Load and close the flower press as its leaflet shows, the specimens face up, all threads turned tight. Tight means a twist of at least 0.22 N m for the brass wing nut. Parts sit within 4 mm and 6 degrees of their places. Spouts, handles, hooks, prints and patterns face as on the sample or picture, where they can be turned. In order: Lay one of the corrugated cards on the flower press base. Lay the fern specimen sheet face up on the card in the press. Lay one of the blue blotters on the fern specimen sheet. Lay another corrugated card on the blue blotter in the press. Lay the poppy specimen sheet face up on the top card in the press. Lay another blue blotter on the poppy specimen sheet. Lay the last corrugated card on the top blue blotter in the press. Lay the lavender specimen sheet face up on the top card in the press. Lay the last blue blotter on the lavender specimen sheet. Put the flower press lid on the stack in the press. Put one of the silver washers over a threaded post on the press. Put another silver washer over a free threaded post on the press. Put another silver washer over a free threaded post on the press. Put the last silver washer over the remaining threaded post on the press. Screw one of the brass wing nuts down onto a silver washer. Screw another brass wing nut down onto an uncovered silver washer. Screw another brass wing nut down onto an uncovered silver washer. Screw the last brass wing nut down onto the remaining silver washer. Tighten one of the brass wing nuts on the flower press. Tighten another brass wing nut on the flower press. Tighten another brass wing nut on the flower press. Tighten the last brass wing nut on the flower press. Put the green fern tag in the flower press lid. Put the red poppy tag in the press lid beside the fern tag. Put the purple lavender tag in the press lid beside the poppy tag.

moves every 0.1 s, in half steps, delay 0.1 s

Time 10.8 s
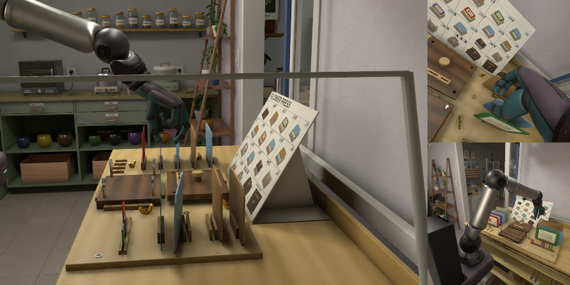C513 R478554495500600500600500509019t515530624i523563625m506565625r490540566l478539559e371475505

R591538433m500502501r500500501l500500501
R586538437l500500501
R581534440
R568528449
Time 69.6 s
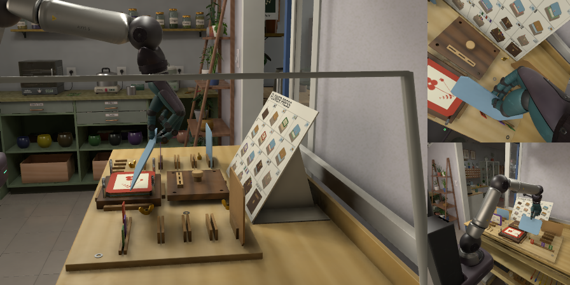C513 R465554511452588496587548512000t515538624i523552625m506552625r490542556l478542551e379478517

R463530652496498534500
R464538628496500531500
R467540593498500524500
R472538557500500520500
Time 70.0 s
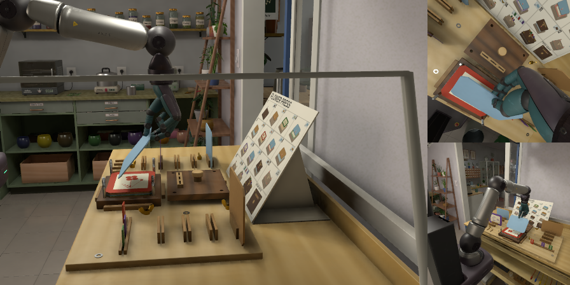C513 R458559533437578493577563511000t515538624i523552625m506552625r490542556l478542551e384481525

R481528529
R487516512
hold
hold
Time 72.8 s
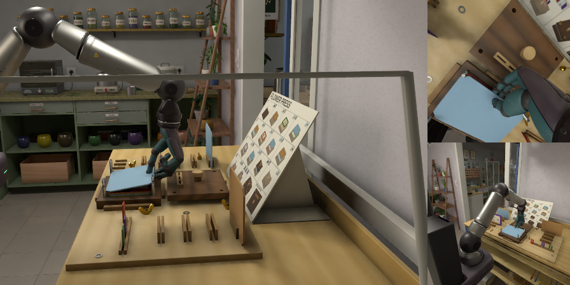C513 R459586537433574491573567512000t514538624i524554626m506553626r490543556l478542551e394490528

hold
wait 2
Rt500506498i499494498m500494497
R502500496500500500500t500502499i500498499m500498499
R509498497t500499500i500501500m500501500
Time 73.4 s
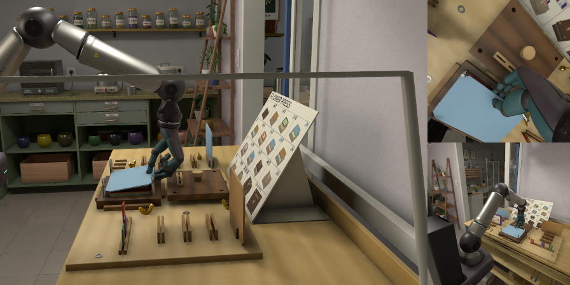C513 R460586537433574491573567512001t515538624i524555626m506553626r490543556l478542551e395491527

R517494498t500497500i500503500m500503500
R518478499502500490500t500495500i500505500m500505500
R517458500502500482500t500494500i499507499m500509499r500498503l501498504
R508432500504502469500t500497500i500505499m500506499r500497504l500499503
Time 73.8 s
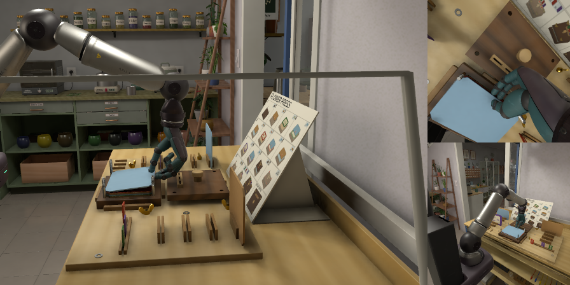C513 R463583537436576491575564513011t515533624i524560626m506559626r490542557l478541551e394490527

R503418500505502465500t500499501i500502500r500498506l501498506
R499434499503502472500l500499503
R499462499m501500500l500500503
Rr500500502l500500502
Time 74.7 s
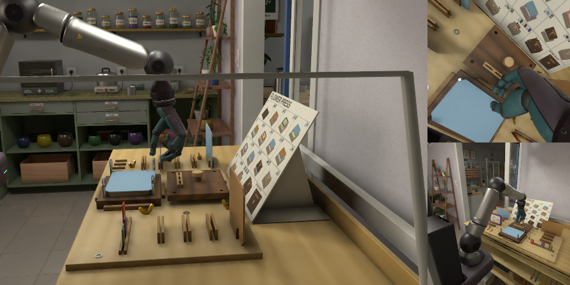C513 R464573537450586493585551513017t515531625i524563626m507563625r490540566l479539559e385482526

R525482462502500490500
R542470437502502484500
R561460414502502479500
R573450394503502475500
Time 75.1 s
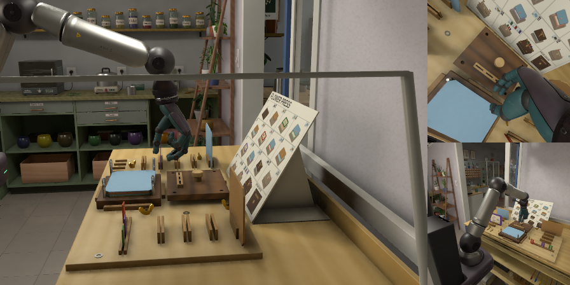C513 R471569529456590495589544513024t515527625i524566626m507566625r490540566l479539559e385482523

R581448382503502472500
R585452377502502470500
R588462375502502470500
R588476372504502469500
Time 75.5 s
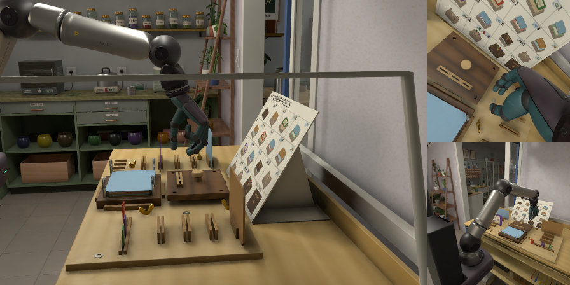C513 R486561510471596497595529513024t515527625i524566626m507566625r490540566l479539559e389486514

R588494372504502469500
R589508371502502468500
R586516376502502468500
R581518382502502470500
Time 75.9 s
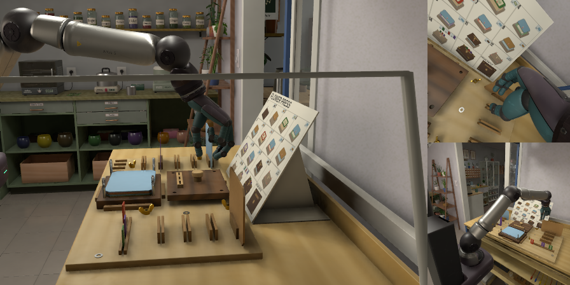C513 R502562490487599499598513512024t515527625i524566626m507566625r490540566l479539559e396496503

R566516401502502476500
R548512426502502482500
R529508455500502486500
R515502478
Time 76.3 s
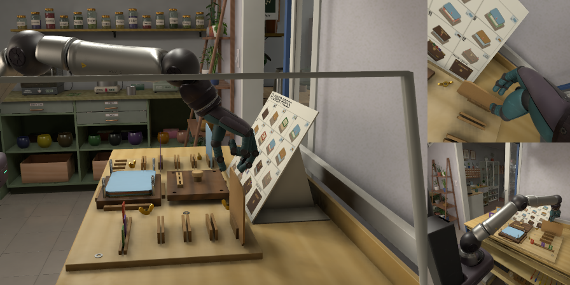C513 R512564476499600501599501511024t515527625i524566626m507566625r490540566l479539559e401506495

hold
hold
R499498501500500500500
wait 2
R496516501t500507500i500494500m500495500
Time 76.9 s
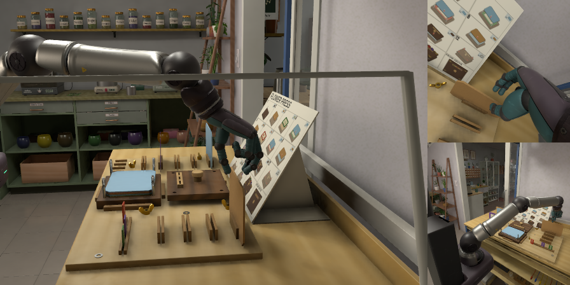C513 R513564475500600500599500511024t515527625i524566626m507566625r490540566l479539559e401507495

R496532501
R497534500t500507500i500494500m500495500
R499524501t500506500i500494500m500495500
R499512501t500505500i500494500m500495500
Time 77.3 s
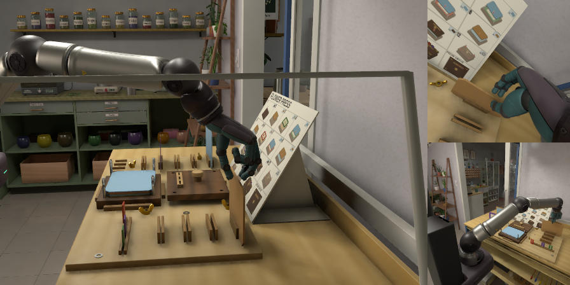C513 R513569475500600500599500511011t515534625i524560626m507561625r490540566l479539559e401508494

Rt500505500i500493500m500495500
Rt500506500i500494500m500495500
Rt500501499i500498499m500495500
Rt500504498i499496498m500499499
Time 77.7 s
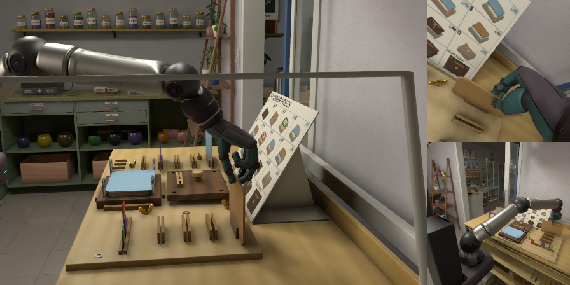C513 R513570475500600500599499511001t515538625i525554627m507555626r490540566l479539559e402508494

Rt501509497i498494498m499498498r500500499
Rt502515496i498495498m499497498r500500497l500500497
Rt502517495i499495498m499496498
Rt502516495r500500497l501500497
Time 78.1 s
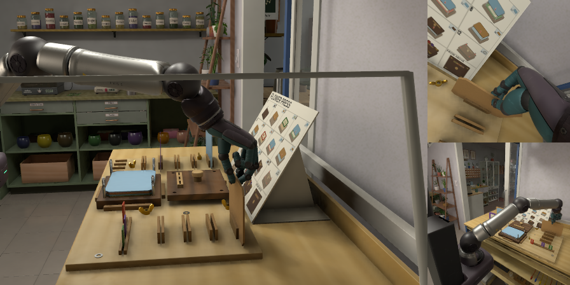C513 R513570475500600500599500511000t515538625i524552626m506553625r490540564l479540557e402508494

Rt502514495i499494497r500500497l501501498
R497494503l501501498
R497482503r500500497l500500498
R496460507l500500498
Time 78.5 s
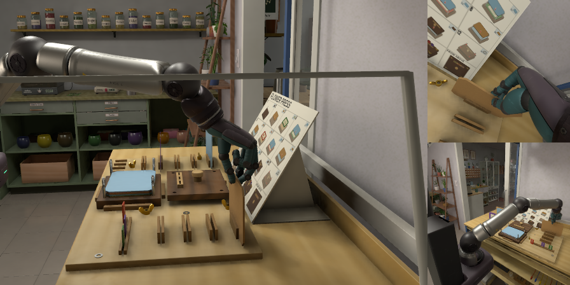C513 R513570475500600500599500511000t515538625i524552626m506553624r490540560l479540554e402508494

R494434511r500501497l500500498
R485420525500500503500
R472418543500500508500t501515495r500501498l500501498
R450430567498498516500
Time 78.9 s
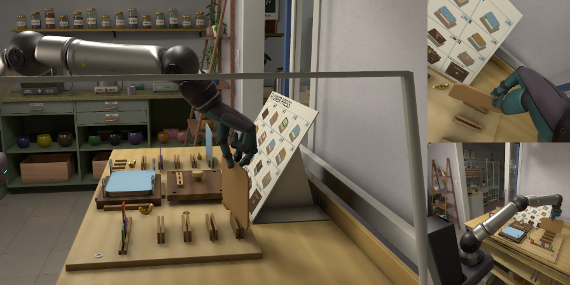C513 R511559478499600500599501511000t513538625i524550626m506554625r490541557l478541552e400503497

R429446590498498524500t503515495i499497499r500501499
R408462610496500531500
R398472619496500537500
R392478625495500538500m500495497r499501499l500501500
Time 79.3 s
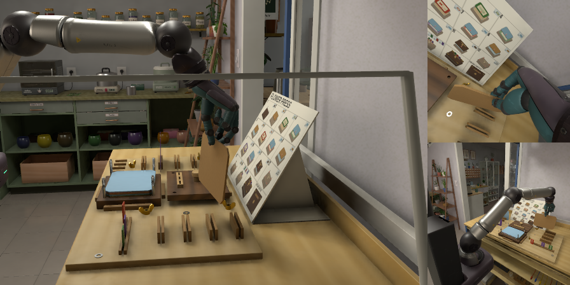C513 R498551494484599499598516511000t513538625i524550626m506554625r490542556l478541551e393491507

R391482626496500540500
R391488626496500540500
R390496625496500542500
R390510622496500542500
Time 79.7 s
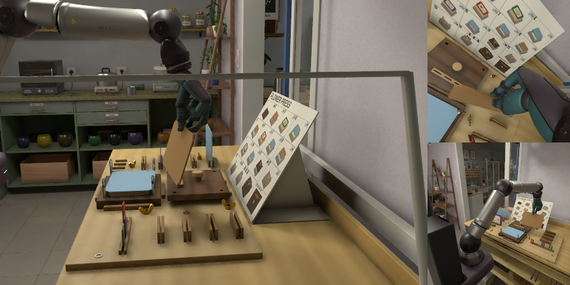C513 R479549514463593496592537511000t513538625i524551626m506554624r489543556l478542551e385482517

R390528616496500545500
R397542601495500544500
R409552584496500540500
R428552561498500532500
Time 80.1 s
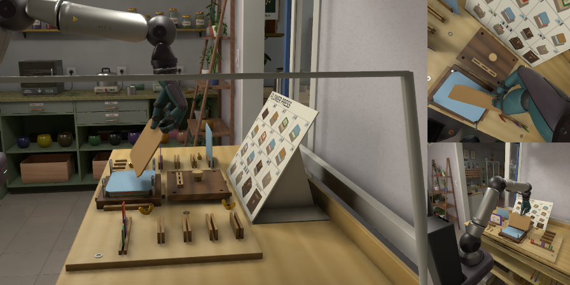C513 R461554532442581494581558509000t514538625i524551626m506554624r489543556l478542551e382480525

R451546538498500524500
R471532519
R486518508
hold
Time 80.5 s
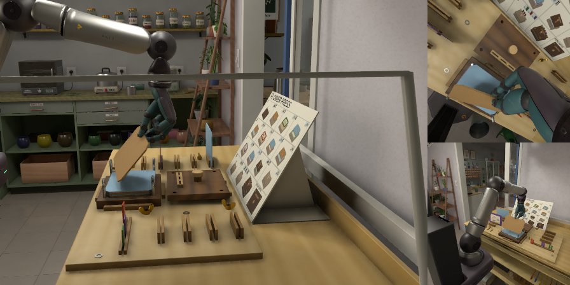C513 R455560537434575493574567508000t514538625i524551626m506554624r489543556l478542551e383481527

Rt504515495m500494498
hold
hold
R492506497494506500500
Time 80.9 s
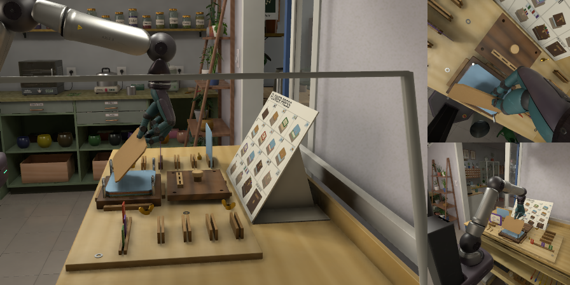C513 R455561537434575493574567508000t514538625i524551626m507554625r489543556l478542551e383481527

R486516497489514500500
R480530497482520498500
R482542498479524498500
R496550498484518498500
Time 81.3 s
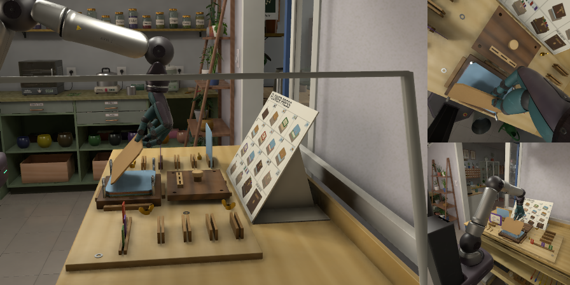C513 R452565536434574493575566496000t514538625i524551626m507554625r489543556l478542551e382480529

R511556500490510498500
R527562499496504498500
R532566502
R530566502
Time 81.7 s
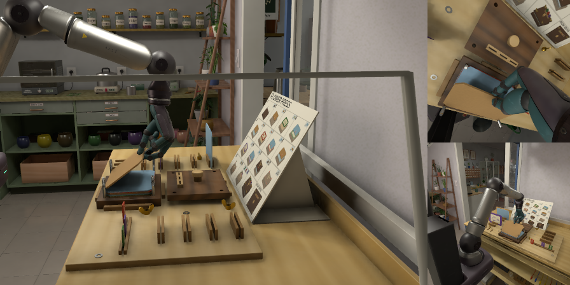C513 R456575537434574493575566490000t514539625i524552626m507555625r489543556l478542551e387484531

R524564502t504515495i498495498m499493496
R516550502
R508534500
R503518500
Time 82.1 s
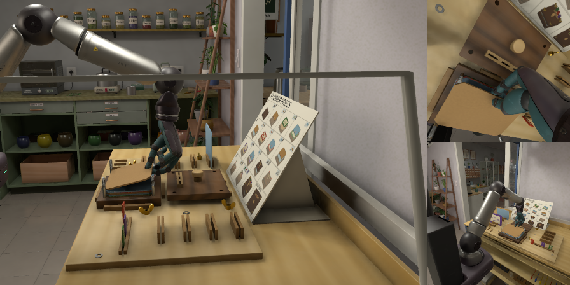C513 R459583537433574493574566489001t514539625i524554627m507556626r489543556l478542551e393489532

Rt505514496i498492497m499491495
hold
hold
Rt504511496i499494498m499493496
R500498500500500500500t501504499i500498500m500498499
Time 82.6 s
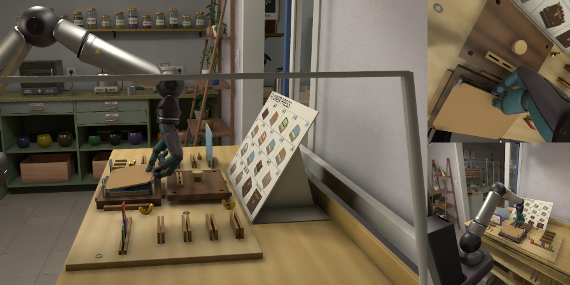C513 R460584537433574493574566489002t514538625i524554627m506556626r489543556l478542551e393490532

R507498499t500499500i500501501m500501500
R516494502500500497500t500497500i500503501m500503500
R518478502502498490500t500495500i500505500m500505499
R517458500502496482500t501492500i498510499m500508499r500500503l501498503
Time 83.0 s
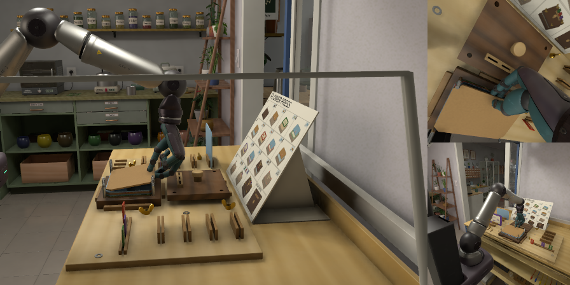C513 R462584538434575493575565490008t513535625i525558628m506560626r489543556l478542551e394491532

R510430499503492472500t501496499i499507498m500505499r500499504l501497504
R503418500505490465500i500506499m500500499r501498507l500499503
R499434499503492472500t501501500i501500499m500497500r500499504l501498503
Rr500501503l501498503
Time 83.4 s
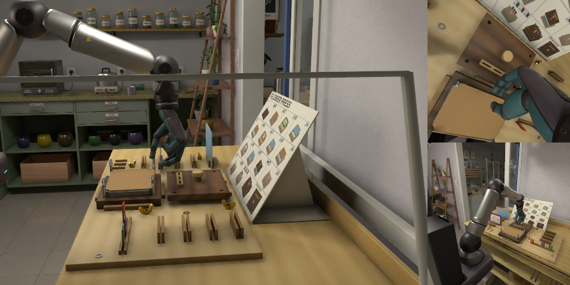C513 R464573538448585492585552495017t514531624i524564626m506563625r490541562l478540555e385482531

R499486499r500500502
R499496499500500497500r500500502l500500502
hold
Rr500500502
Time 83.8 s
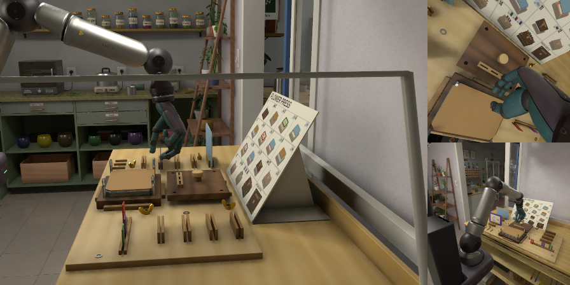C513 R464571538450586492587550495015t515531625i524562626m506562625r490541565l479538558e383481531

Rl500501501
R498496507501500499500t500496500i500504500m500505500r500499501
R497494520502498496500
R493486545503496489500
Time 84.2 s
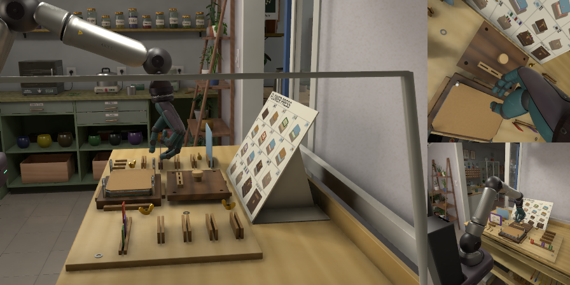C513 R464571539451587492587549496021t515529625i524565626m506565625r490540566l478539559e383481531

R490478576502494482500m500501500l501500501
R486472607503494475500
R484466631505492470500
R482468647508492468500
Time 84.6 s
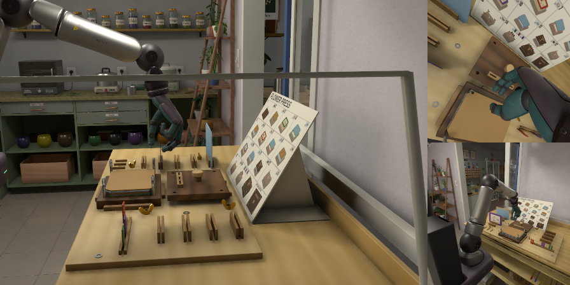C513 R462567554462592492592538499023t515528625i524566626m506567625r490540566l479539560e376477536

R481470654508490465500
R479480655509490463500
R481488657509490463500
R480496649509490466500
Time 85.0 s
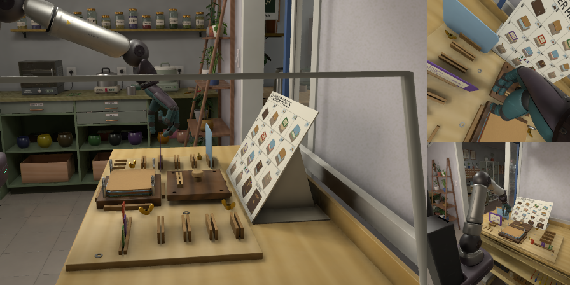C513 R460564580481598495598519506023t515528625i524566626m506567625r490540566l479539560e368474543

R481500640509492469500
R485502617508492473500e483506543
R488500586508494479500
R492500555
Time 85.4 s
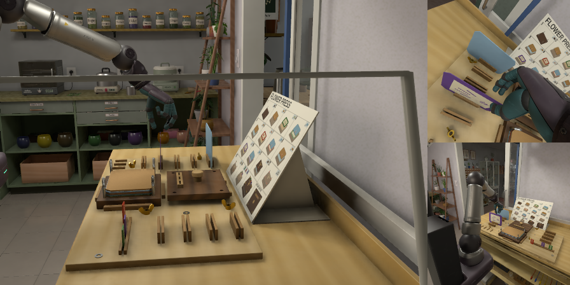C513 R458565600497600499599503511023t515528625i524566626m506567625r490540566l479539560e365475550

hold
hold
R497498503
hold
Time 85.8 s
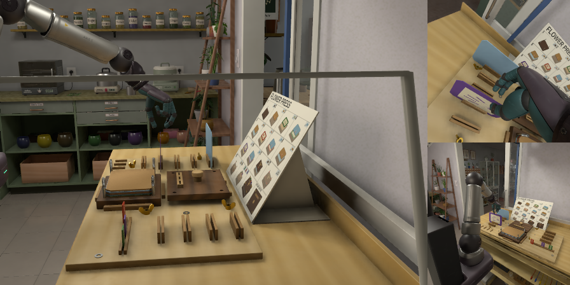C513 R458565604500600500599500512023t515528625i524566626m506567625r490540566l479539560e365475552

hold
R499516499t500506500i500494500m500495500
R497530500500500497500
R497534500t500506500i500493500m500494500
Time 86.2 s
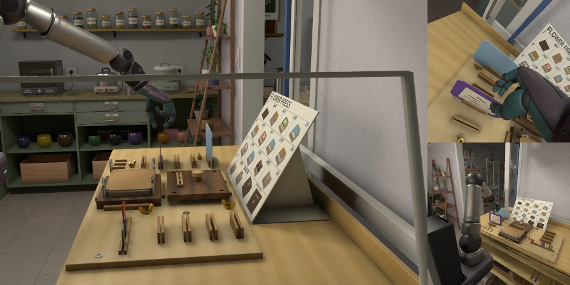C513 R458567605500600500599500512015t515532625i524562626m506563626r490540566l479539560e365476553

R496524498t500506500i500493500m500494500
R496512498t500505500i500493500m500494500
Rt500505500i500493500m500494500
R499500499t500506499i499494499m500494499
